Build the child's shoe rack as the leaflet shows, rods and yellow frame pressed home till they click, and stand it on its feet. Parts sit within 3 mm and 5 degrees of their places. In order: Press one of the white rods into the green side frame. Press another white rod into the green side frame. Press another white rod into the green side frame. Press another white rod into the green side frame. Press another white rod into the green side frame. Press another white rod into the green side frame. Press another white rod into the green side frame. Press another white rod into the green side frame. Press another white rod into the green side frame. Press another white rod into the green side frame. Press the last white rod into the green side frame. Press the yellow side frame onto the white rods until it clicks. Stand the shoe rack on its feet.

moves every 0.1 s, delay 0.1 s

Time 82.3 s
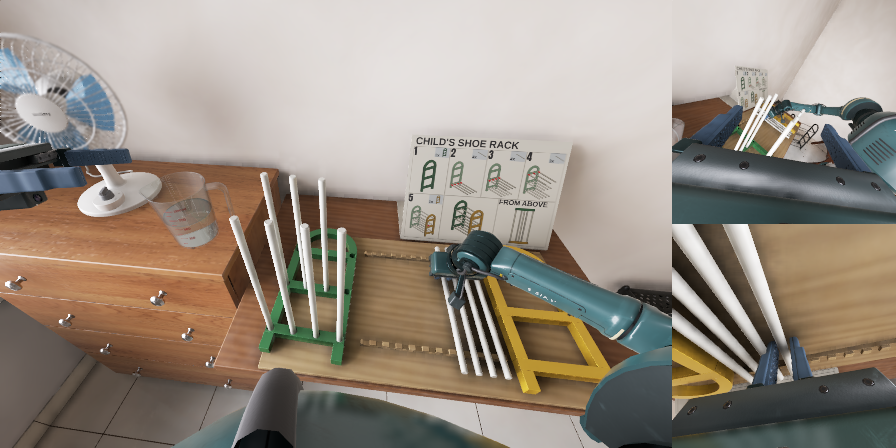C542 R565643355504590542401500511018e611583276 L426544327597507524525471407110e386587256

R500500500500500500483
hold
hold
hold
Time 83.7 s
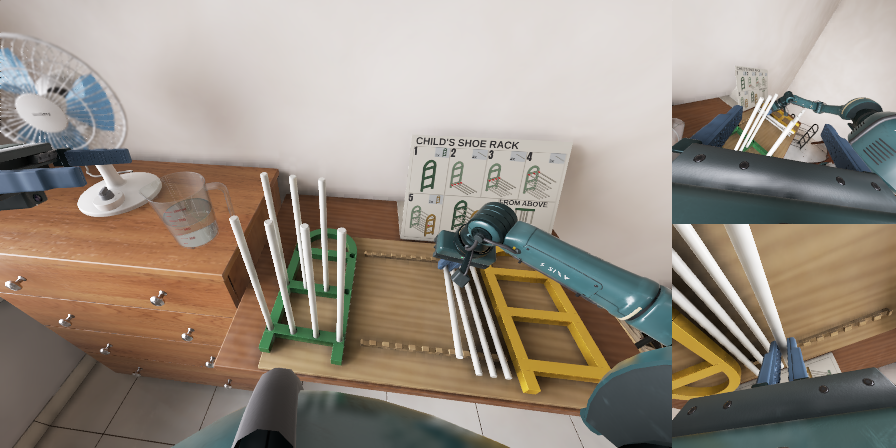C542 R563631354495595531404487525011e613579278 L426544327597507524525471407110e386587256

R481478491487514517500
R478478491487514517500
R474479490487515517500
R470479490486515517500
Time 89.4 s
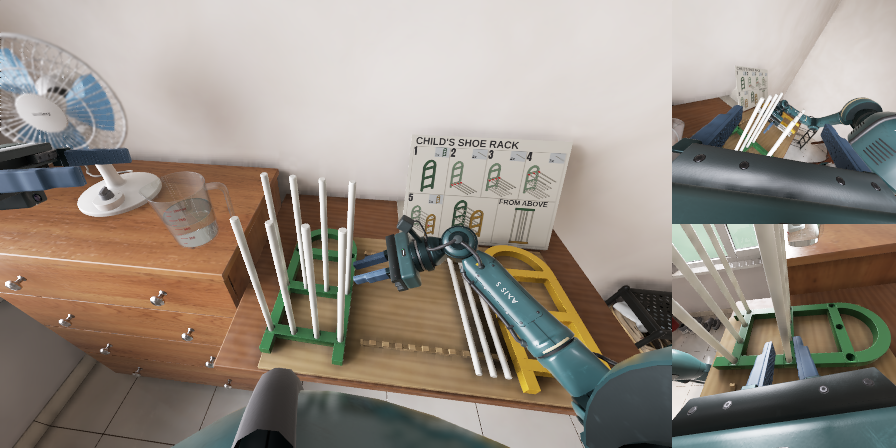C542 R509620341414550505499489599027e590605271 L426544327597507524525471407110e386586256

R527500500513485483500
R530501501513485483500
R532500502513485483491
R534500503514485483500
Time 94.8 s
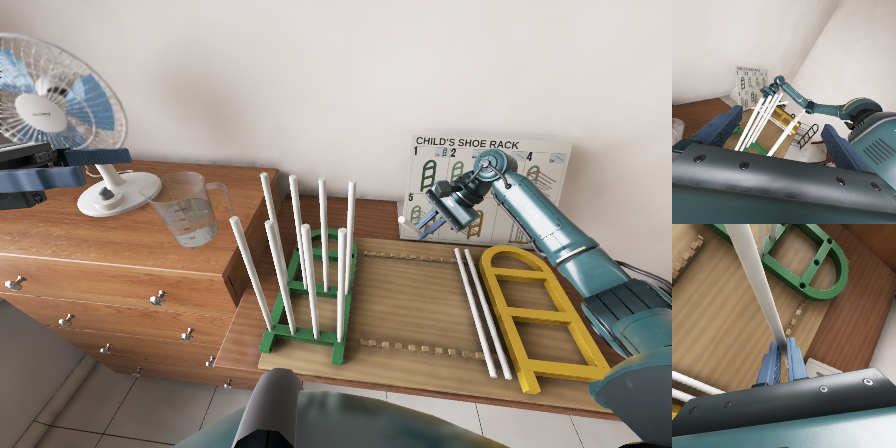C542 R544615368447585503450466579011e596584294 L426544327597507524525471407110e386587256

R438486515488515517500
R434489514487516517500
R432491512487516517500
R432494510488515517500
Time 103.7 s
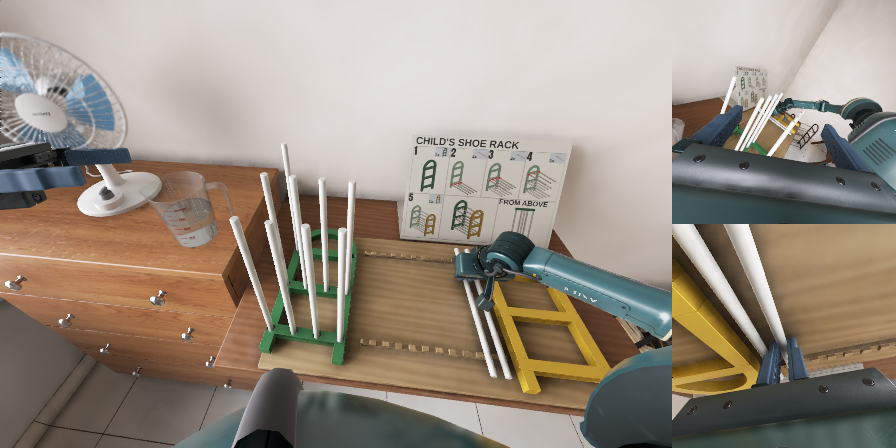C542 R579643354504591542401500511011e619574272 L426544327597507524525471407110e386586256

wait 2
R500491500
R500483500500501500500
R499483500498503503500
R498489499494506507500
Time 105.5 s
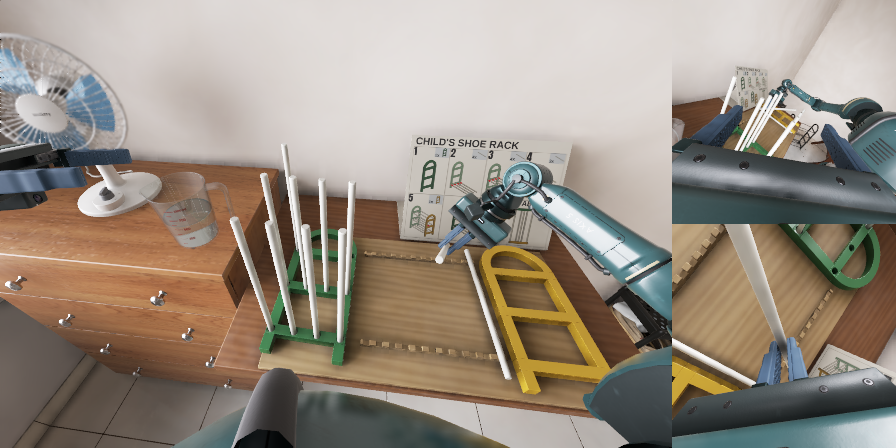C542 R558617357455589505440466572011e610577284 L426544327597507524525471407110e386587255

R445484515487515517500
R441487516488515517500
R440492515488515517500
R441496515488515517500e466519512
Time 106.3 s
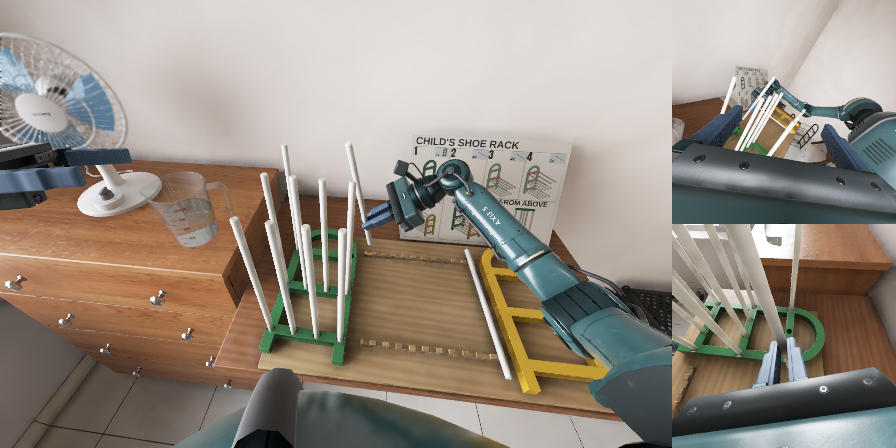C542 R511609369419558505494483598011e584590297 L426544327597507524525471407110e386586256

R464507508491512513500
R470508506493509510500
R483505504496505505500
R494502501
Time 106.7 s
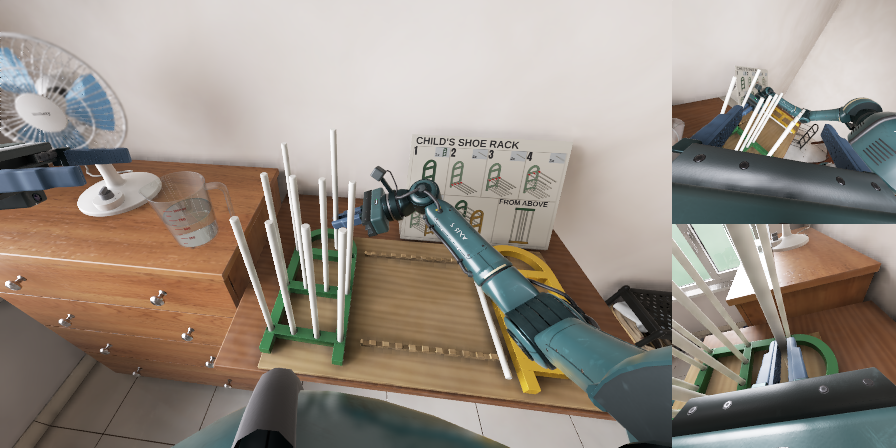C542 R495611372411543513514498599011e574596297 L426544327597507524525471407110e386586256

hold
hold
hold
hold
hold
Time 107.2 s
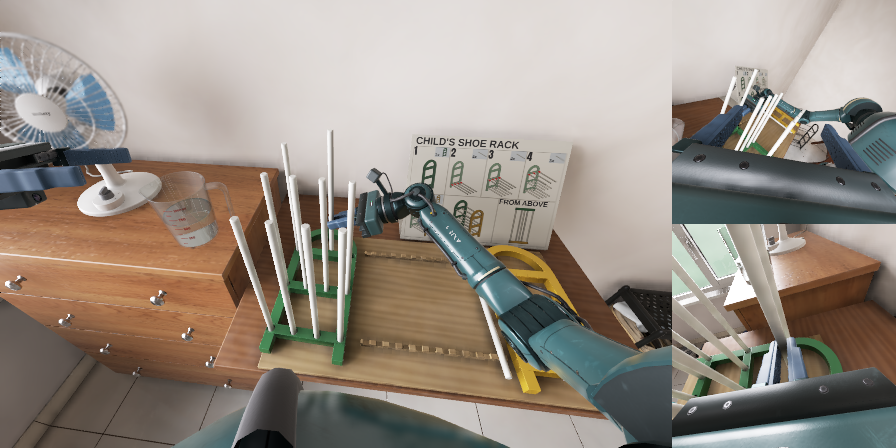C542 R493612373410542514515500599011e573596297 L426544327597507524525471407110e386586256

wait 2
R492503501
R484506502
R486507501
R495507501
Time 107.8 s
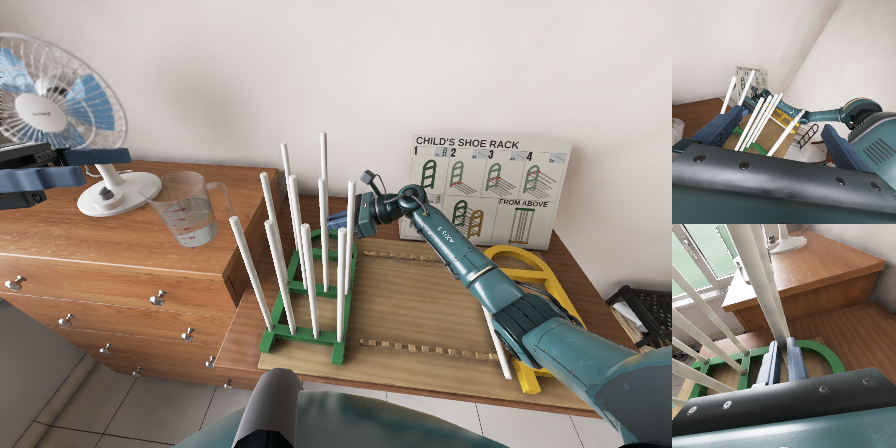C542 R489613373410542514515500599011e570596297 L426544327597507524525471407110e386586256

R501509500
R501511500
R500511500
R500512500
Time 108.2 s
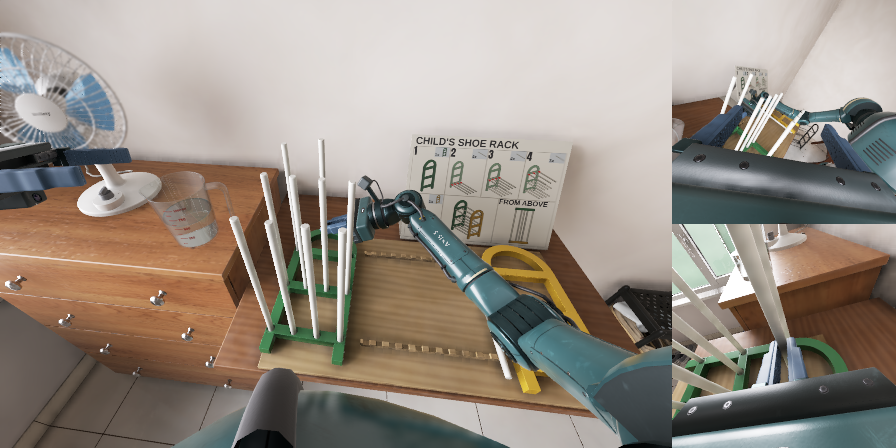C542 R489617373410542514515500599011e569597297 L426544327597507524525471407110e386586256

R500514500
R500515500500500499500
R500517499499500497500
R500522499
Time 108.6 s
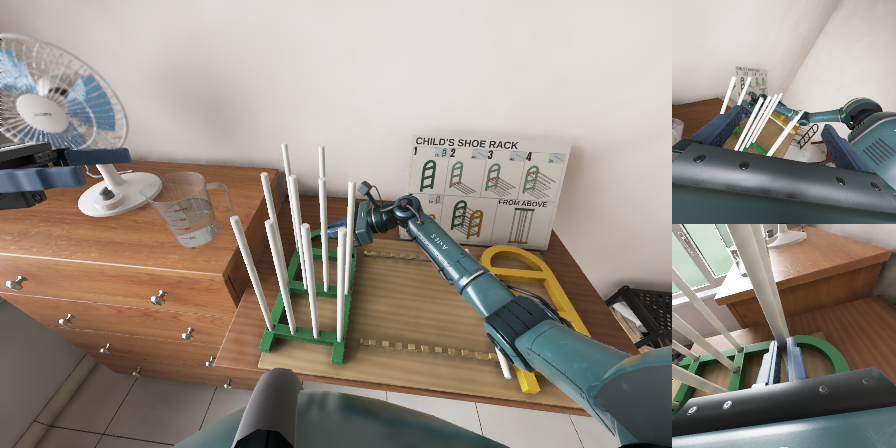C542 R489620374410541514515499599011e568598298 L426544327597507524525472407110e385587256

R500522499
R501521499
R500514499499501497500
R500507499499501498500
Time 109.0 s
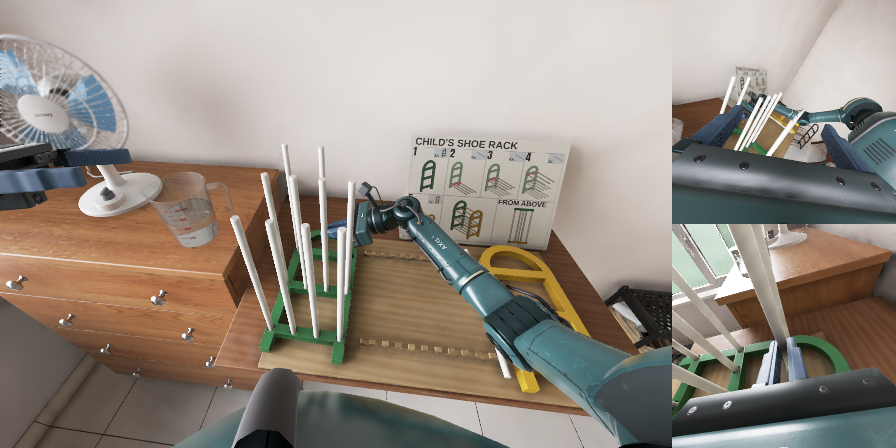C542 R489620374410541514515499599011e567598298 L426544327597507524525472407110e386587256

R500500500499500499500
R499494500499500500500
R499493501
hold
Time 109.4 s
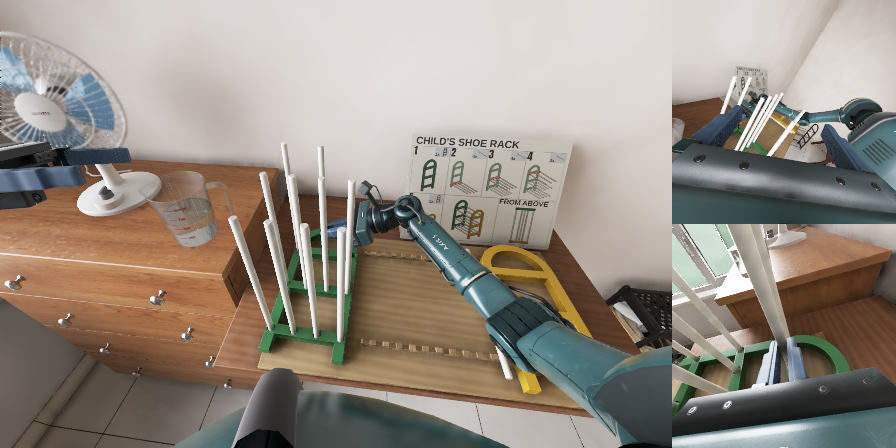C542 R489619373410541515515499599011e569598296 L426544327597507524525471407110e386586255

hold
R500498499
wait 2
R500503500
R500506500499500501516
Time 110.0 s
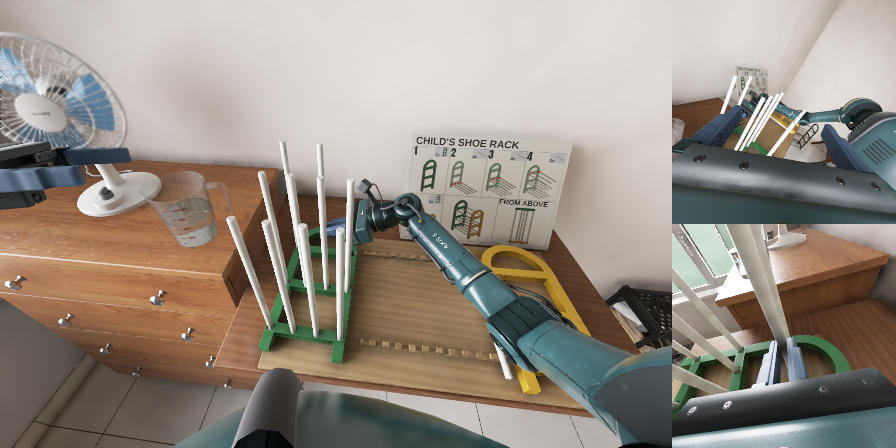C542 R489618373410541515516498599011e569598297 L426544327597507524525471407110e386586256

R500505499
hold
hold
R502501500
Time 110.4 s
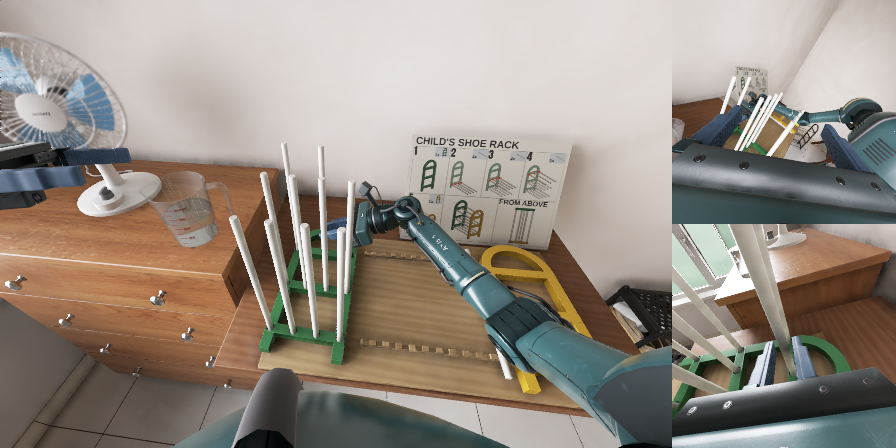C542 R489620373410540515516499599027e568598296 L426544327597507524525471407110e386586256

R512500498502497496500
R522499496505493493500
R529499494509489488500e517491503
R531500493512486485500
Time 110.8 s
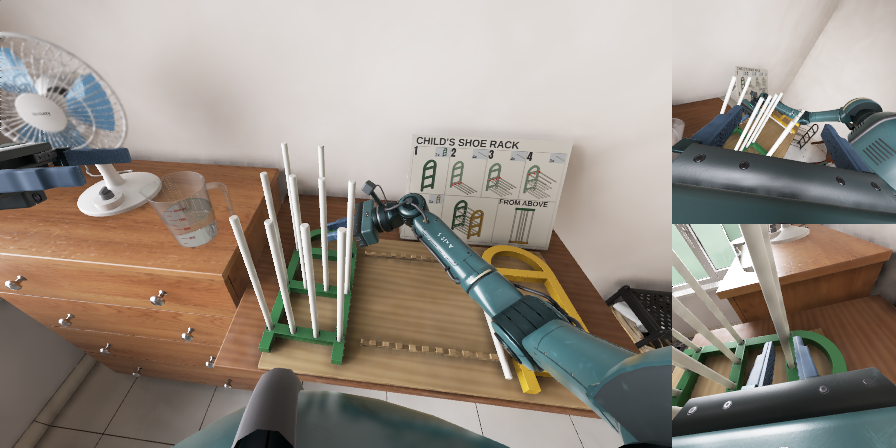C542 R493620373411545512511495599027e571597297 L426544327597507524525471407110e386586256

R534499493513485483500
R537500492513485483500
R540500491513485483500
R541500491512485483491
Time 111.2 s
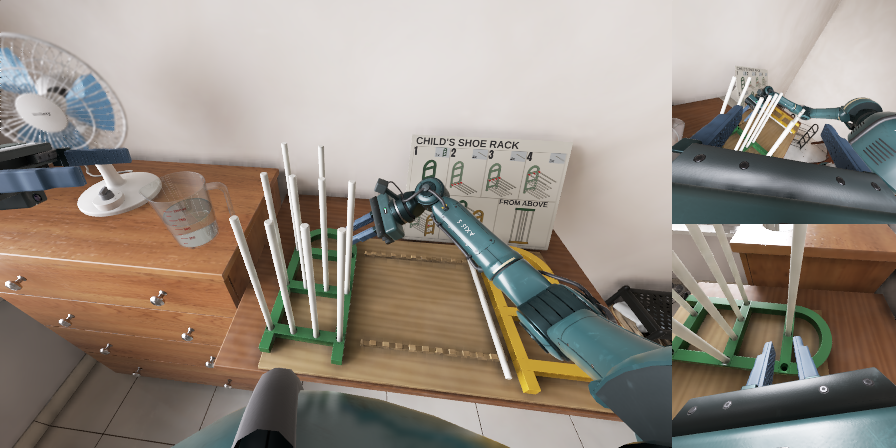C542 R508620369423563505487477596027e580591298 L426544327597507524525471407110e386586256

R545501491513484483500
R548501490513484483500
R550501489513485483500
R550501489512485483500
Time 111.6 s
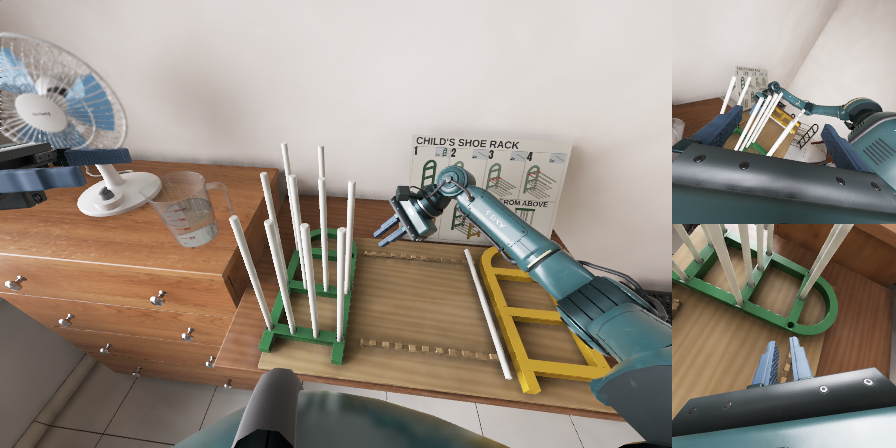C542 R527620365440580503459466585018e592585296 L426544327597507524525471407110e386586256

R551503489512485482500e528487484
R550504489512485483500e527488482
R550504489513485483500
R549505490513485483500
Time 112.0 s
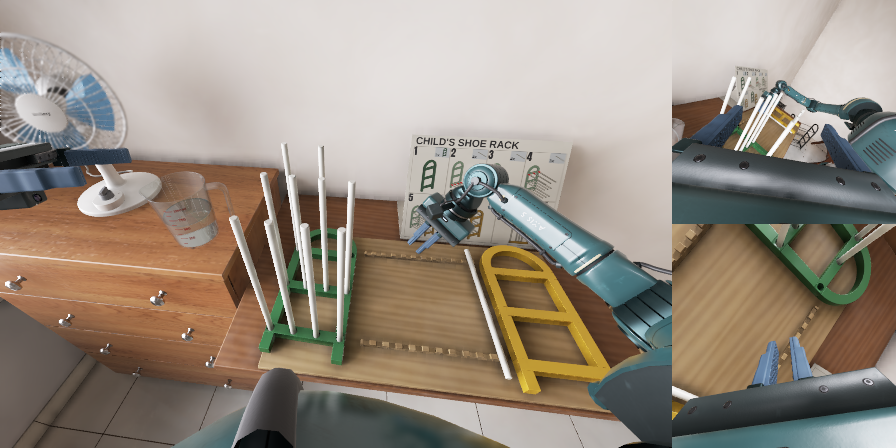C542 R548621360461592508434466566018e604579290 L426544327597507524525471407110e386586256

R546506490513485483500
R543507491512485483500
R541508493513485482500
R538509494513485482500
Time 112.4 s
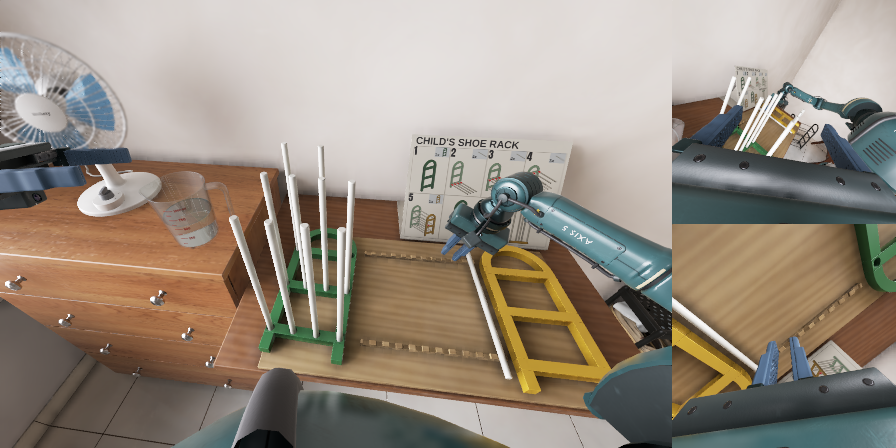C542 R567624356481596519414474543018e616571281 L426544327597507524525471407110e386586256

R533511494513485482500
R529514495512485483500
R522517497510488486500
R515519498507491490500
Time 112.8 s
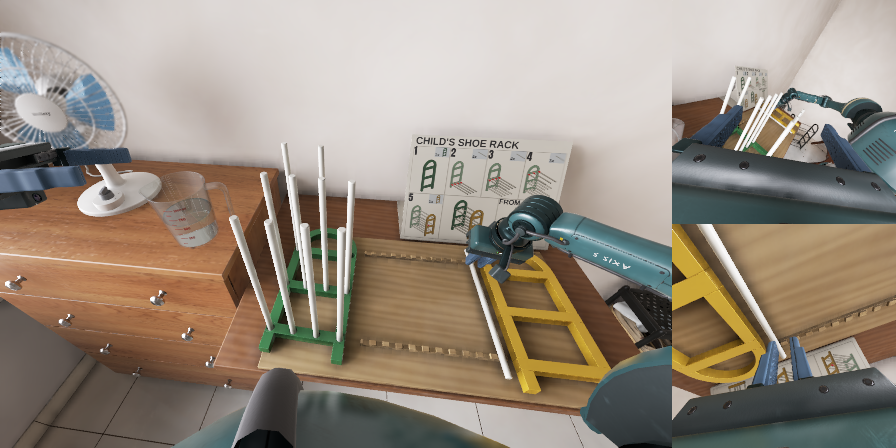C542 R582629354500593536402492519018e623564272 L426544327597507524525471407110e386586256

R507513499
R503505500501499499500
hold
R500500500
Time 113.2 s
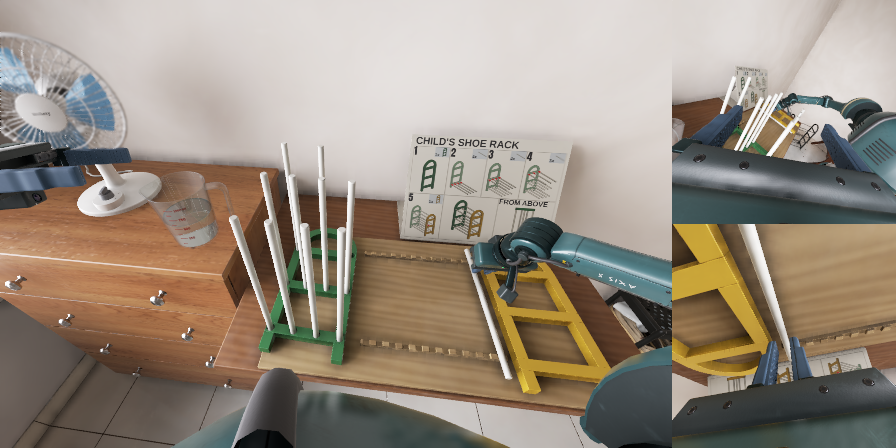C542 R585634353504591542401500511018e624563270 L426544327597507524525471407110e386586256

R500501500
R500508500
R500515500
R500518500
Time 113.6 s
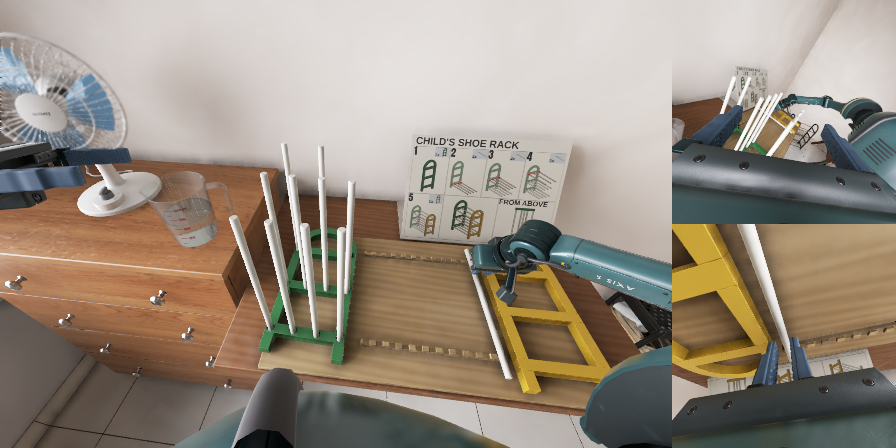C542 R586637353504591542401500511018e623564270 L426544327597507524525471407110e386586256

R500516500
R500512500
R500508499
R501504500
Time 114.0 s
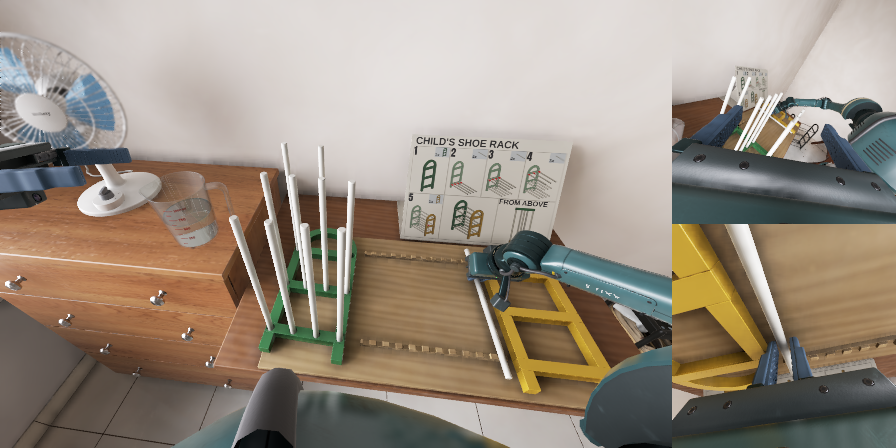C542 R586642353504591542401500511018e622567271 L426544327597507524525471407110e386586256

hold
hold
R500500500500500499483
hold
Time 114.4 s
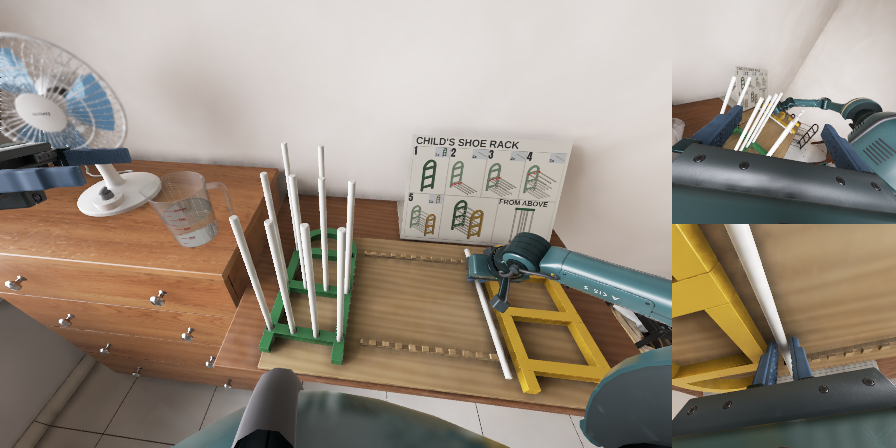C542 R586643353504591542401500511018e622567271 L426544327597507524525471407110e386586256

R499500500500500500500
hold
hold
hold
R500491499
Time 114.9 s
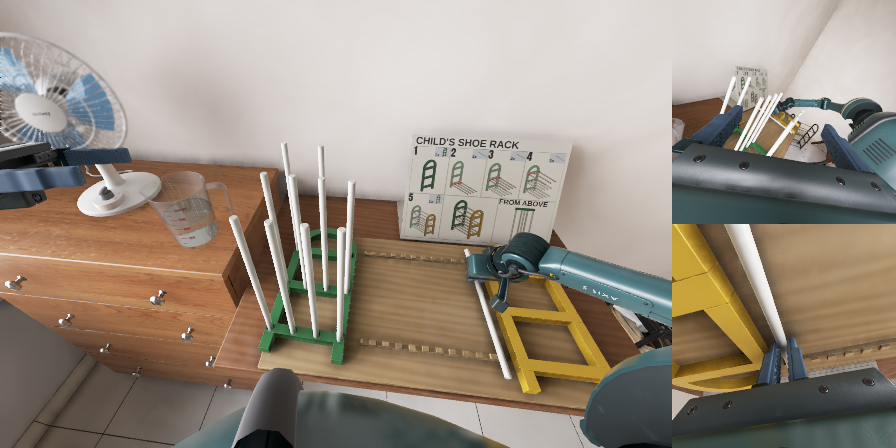C542 R586643353505591542401500511011e622568271 L426544327597507524525471407110e386586256

R500482499500500501500
R499477500498503504500
R496477500494506507500
R492476500491511512500
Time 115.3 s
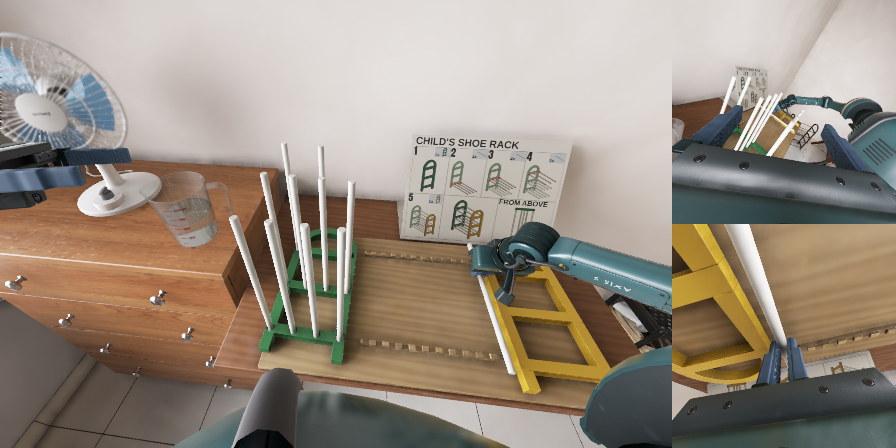C542 R585636353503592540401497514011e623564271 L426544327597507524525471407110e386586256

R488476500489514516500
R483477501487515517500
R478477503487515517500
R474476505487515517500
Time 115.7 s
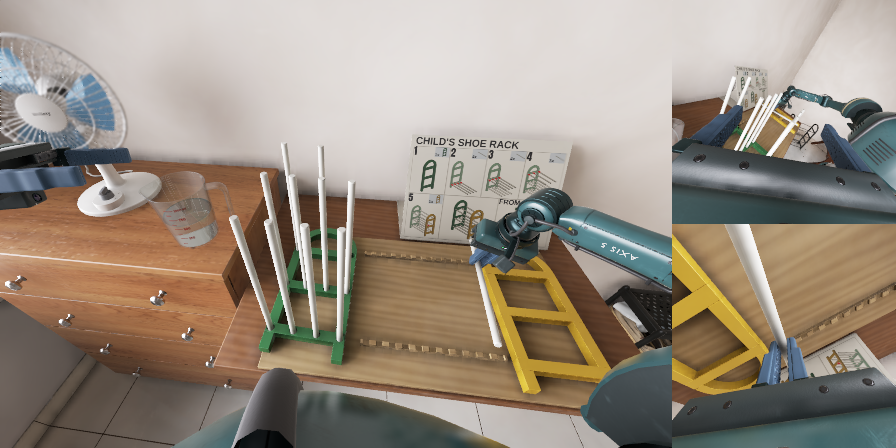C542 R580626353488596525409480535011e622563273 L426544327597507524525471407110e386586256

R470477506487515517500
R466479507487515518500
R462482508487515518500
R459484510487515517500
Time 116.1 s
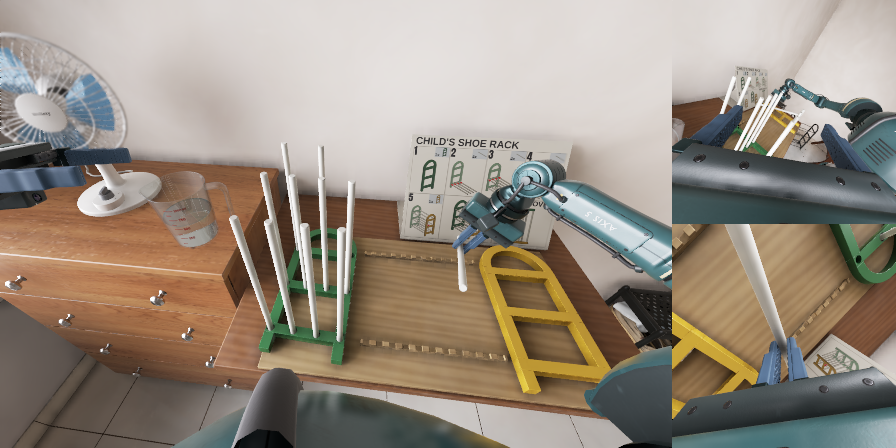C542 R567616356468594511426468559011e617568281 L426544327597507524525471407110e386586256

R457486511488515516500
R456489511488515517500
R456492511488515517500
R456494511487515517500e476518513
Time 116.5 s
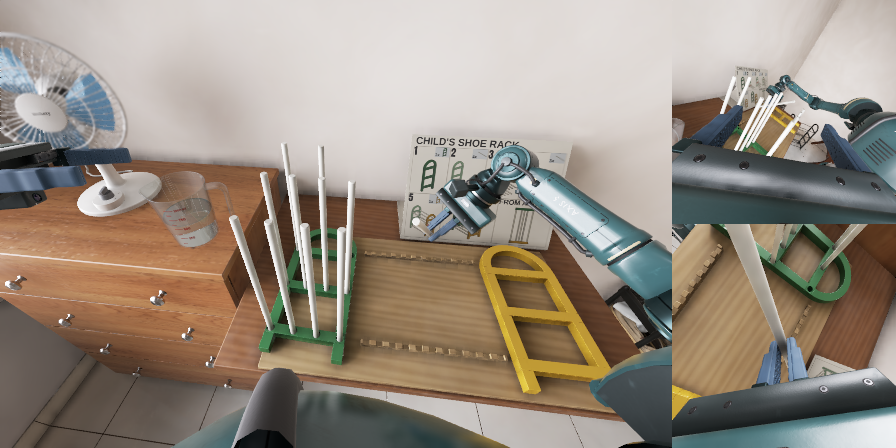C542 R548611361447585503450466579011e608574290 L426544327597507524525471407110e386586256

R457496511488515517500
R459499510488516517500
R462500509488516517500
R465501509487515517500
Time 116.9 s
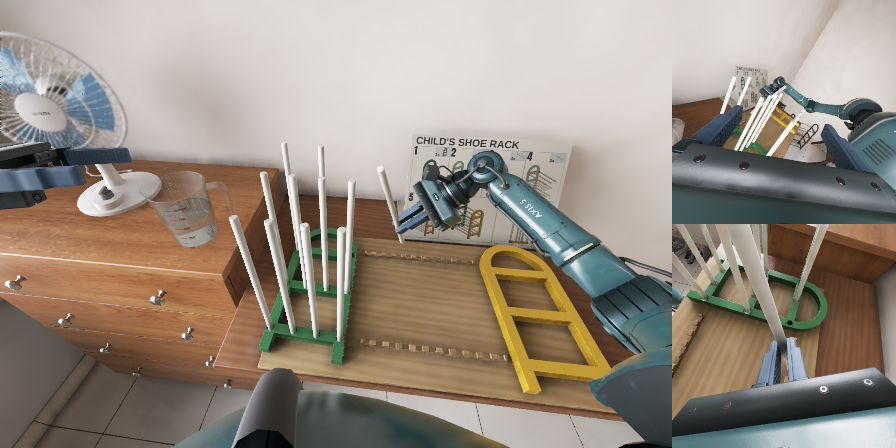C542 R530609365429570503478473594011e598581294 L426544327597507524525471407110e386586256

R468503508487515517500
R470504507488516517500
R473504507488515516500
R475505506490512514500
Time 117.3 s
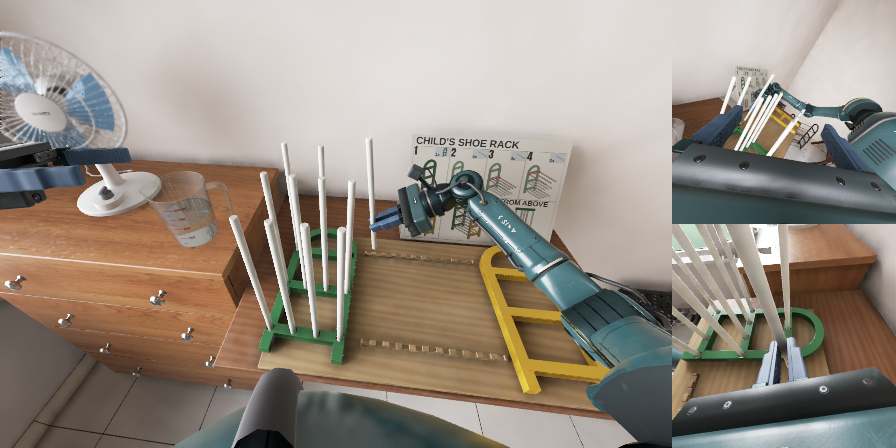C542 R517610368415551510505489599011e591589294 L426544327597507524525471407110e386586256

R478506505493509510500
R486505502496505505500
R495501501
hold
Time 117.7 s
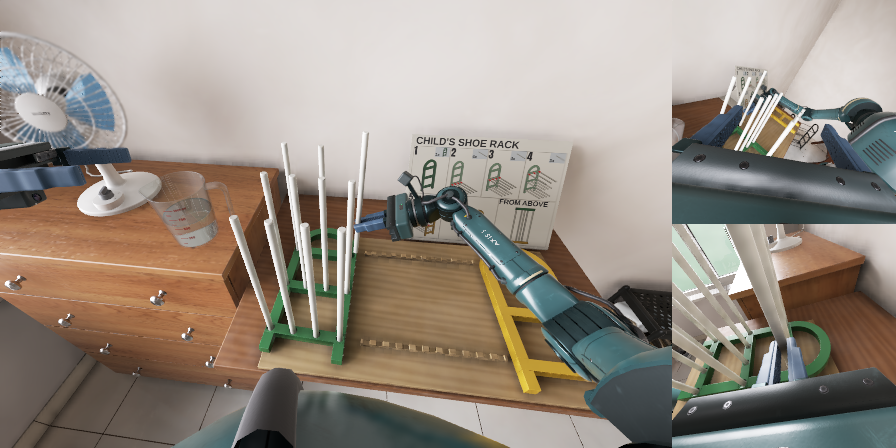C542 R509612370410541515516500599011e586594292 L426544327597507524525471407110e386586256

hold
R497503501
R493505501
R494507501
R498507500
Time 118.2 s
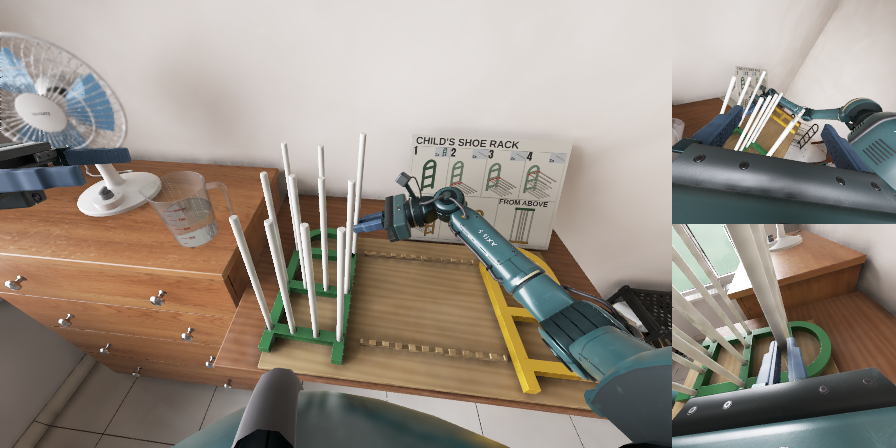C542 R508613370410542515516500599011e585594293 L426544327597507524525471407110e386586256

R500509500
R500510500
R500512500
R500513499
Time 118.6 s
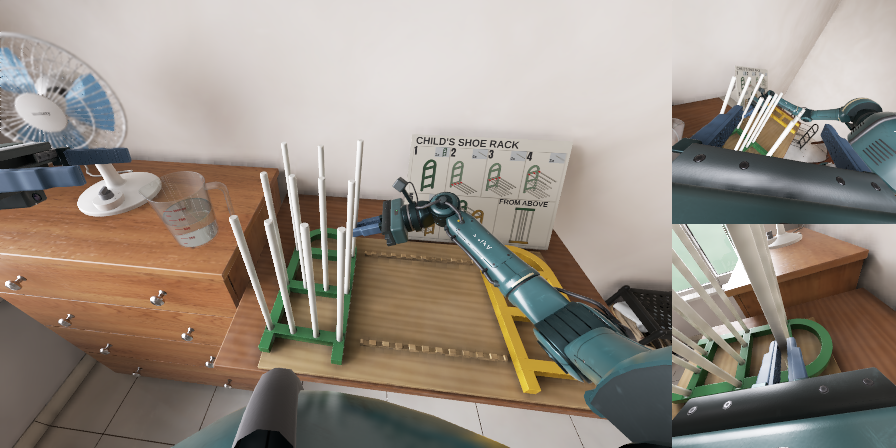C542 R507617371410542515516500599011e583595292 L426544327597507524525471407110e386586256

R500514499500500499500
R500514500
R501516499499500497500
R501520499
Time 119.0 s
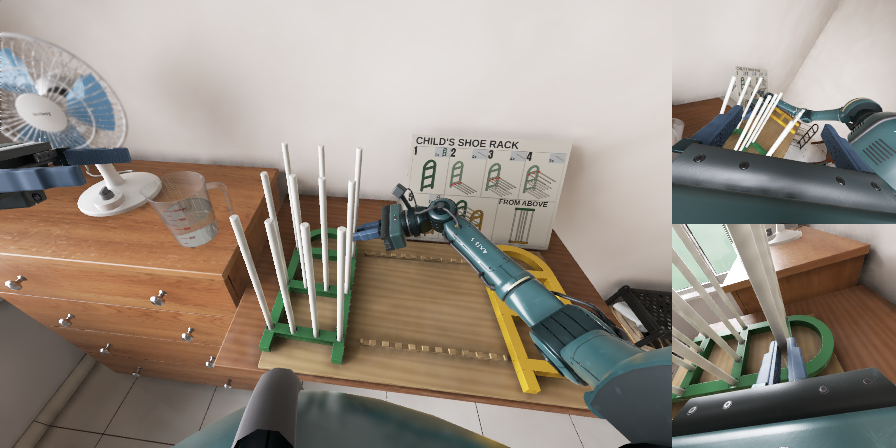C542 R507620371410541515516499599011e582596293 L426544327597507524525471407110e386586256

R501521499
R501519499
R501513499499500497500
R501506499499500498500
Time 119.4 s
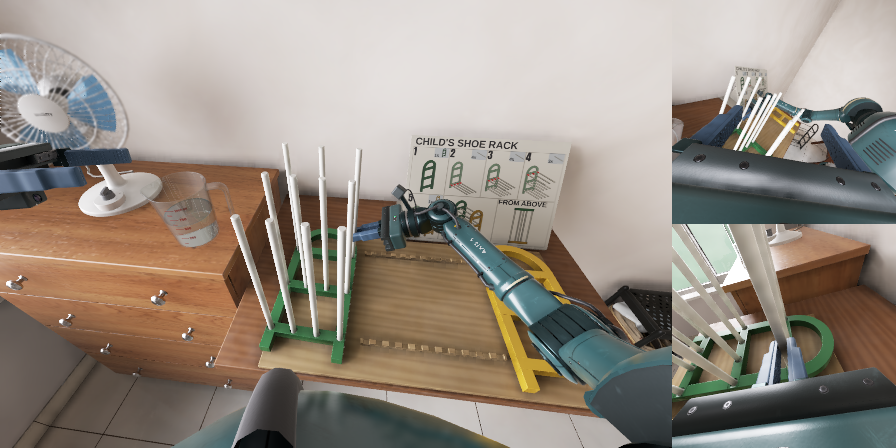C542 R507620372410541515516499599011e582596293 L426544327597506524525472407110e386587257

R500499499499500499500
R500494500500500500500
R500492500
R500493500500500501500
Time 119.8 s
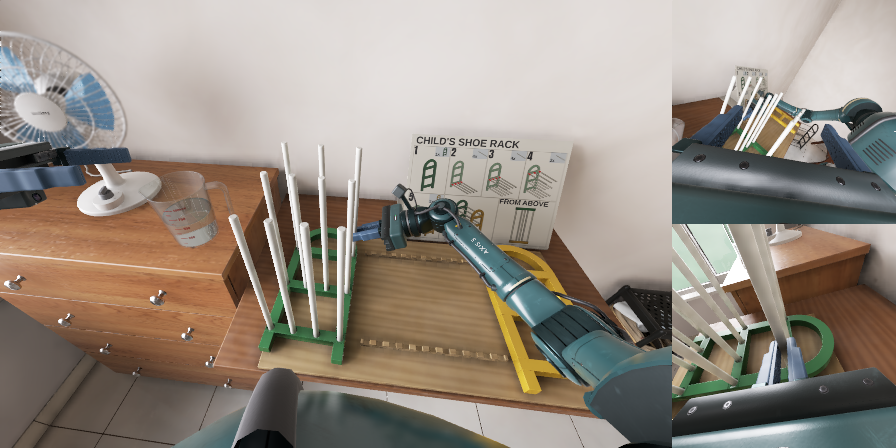C542 R507620370410541515516499599011e583596292 L426544327597507524525471407110e386586256

hold
hold
R500503500
R500507499499500502516
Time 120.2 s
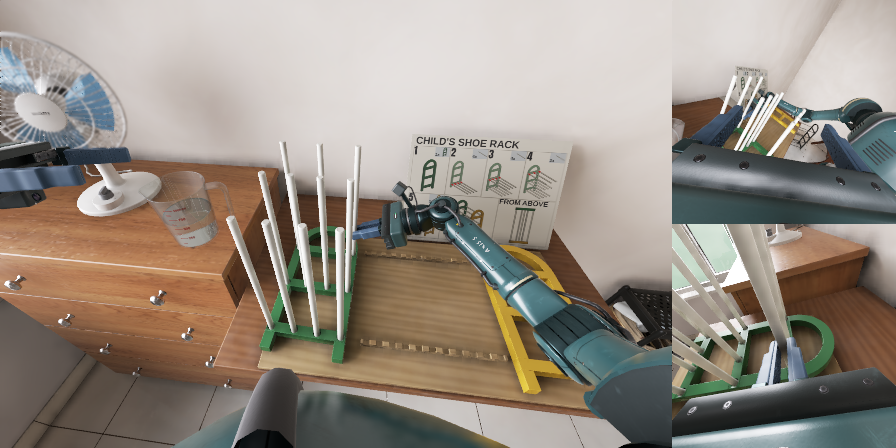C542 R507618370410542515516498599011e583596292 L426544327597507524525471407110e386586256

R500507499499500501500
hold
hold
R501500500
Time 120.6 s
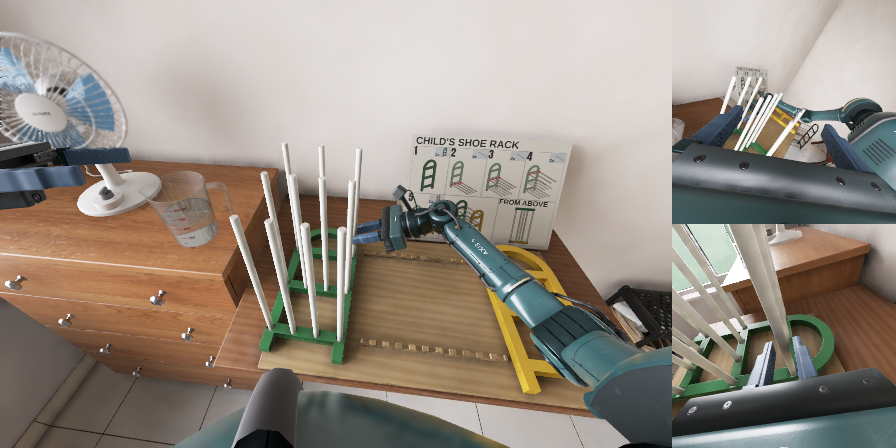C542 R507620370410541515516499599027e583596292 L426544327597507524525471407110e386586256

R511499498499500497500
R521499495499500494500
R528499493499500493500e518494494
R530499492498500493500e518493493
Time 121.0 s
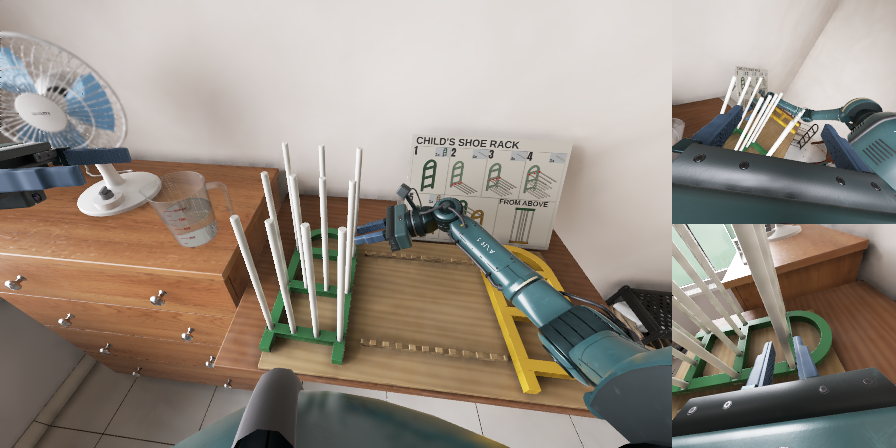C542 R512620369412544515516499599027e586595291 L426544327597507524525471407110e386586256

R531498491493503493500
R533499490486507494500
R536500488477514496500
R539500486469521498500
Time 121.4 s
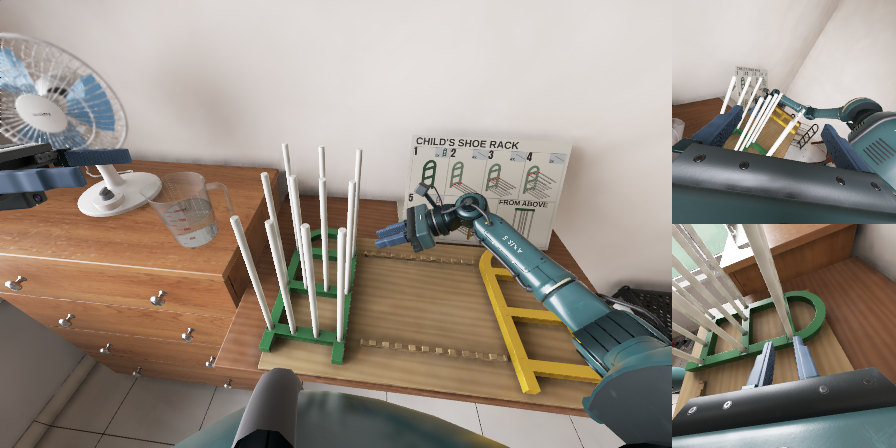C542 R525620366417554513521508597027e595591287 L426544327597507524525471407110e386587256

R543500484465525498500
R545500483465526498500
R547501481465527498500
R548501480466528498530
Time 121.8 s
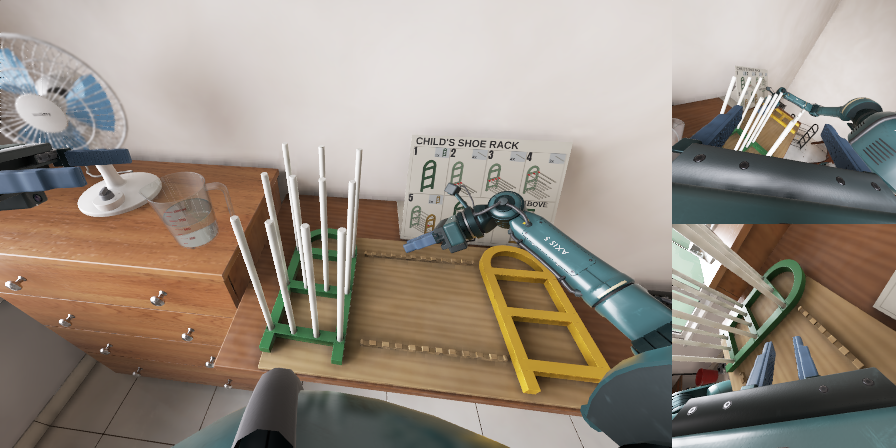C542 R543620359423563512551548571027e607585281 L426544327597507524525471407110e386587256

R549501479467529498500
R549502478468530497500
R549504478469530497500
R548503478470531497500
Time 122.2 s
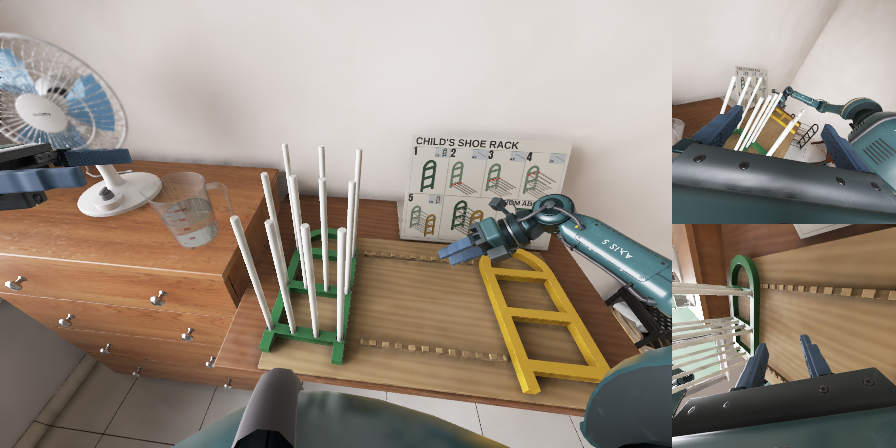C542 R563621350431571511572568515050e619573272 L426544327597506524525471407110e386587256

R547504478471532497500
R544504479471533497500
R542505481472533496500
R539505482474534496500
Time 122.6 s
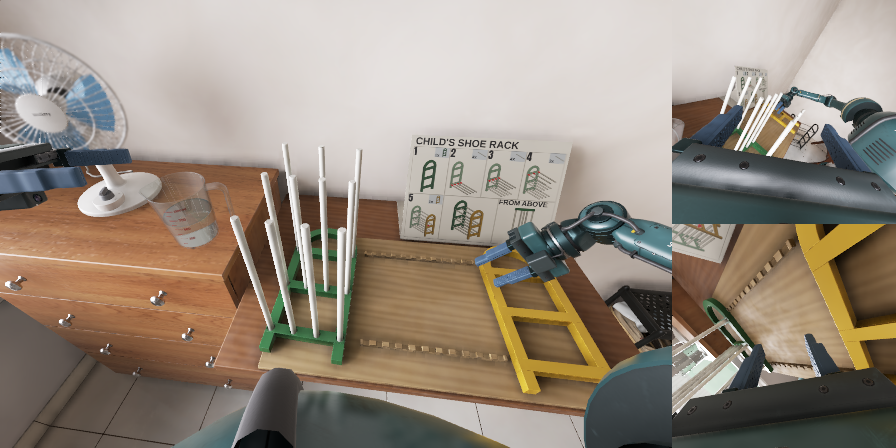C542 R583623341438578509567558453057e627557265 L426544327597507524525471407110e386587256

R535506482475535496500
R532506483475535496500
R530507486476536496500
R528508487478535495500
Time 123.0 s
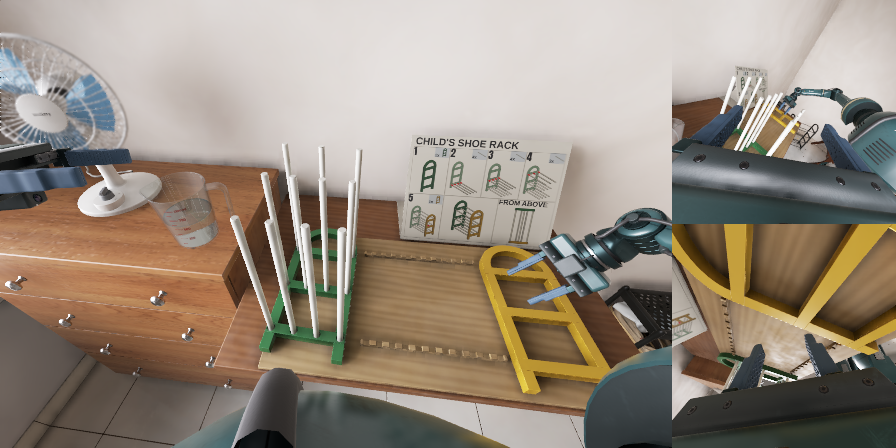C542 R598625333447585507532528410057e629541264 L426544327597507524525471407110e386587256

R525511488483529495500
R520512490488522494500
R512509494493512496500
hold
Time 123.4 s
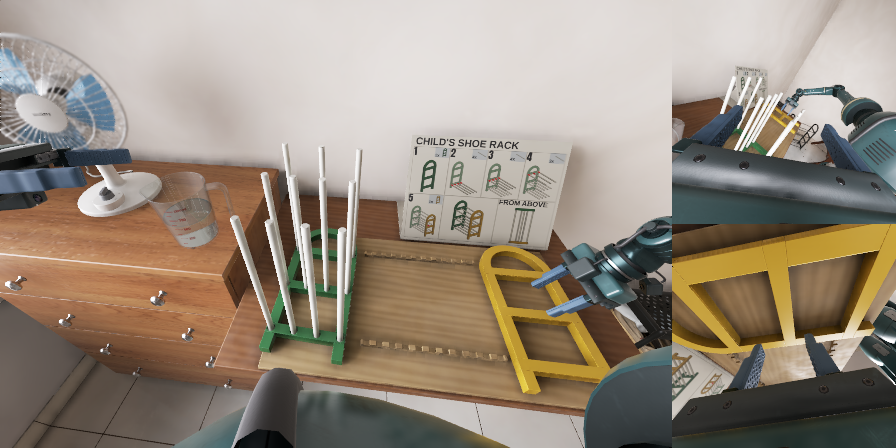C542 R609629328457590506491502400057e628534265 L426544327597507524525471407110e386587256

hold
hold
R500510498500500500488
R501520497
